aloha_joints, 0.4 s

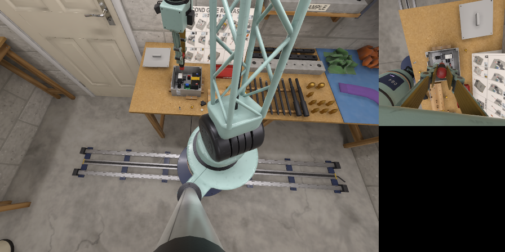R joints 26 17 138 0 25 128, 452 -205 1047, 0 0 -100, 44 -90 0, 28. Torso joints 154. Base. Head -45 69. Camera 20 170 1557, 26 -26 -93, -71 -71 0
[0.450, 0.290, 2.411, -0.007, 0.443, 2.240, 0.16, 0.154, 0.000, 0.000, 0.000, -0.787, 1.199]

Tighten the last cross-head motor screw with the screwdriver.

[0.449, 0.287, 2.411, -0.009, 0.445, 1.944, 0.00, 0.154, 0.000, 0.000, 0.000, -0.787, 1.199]
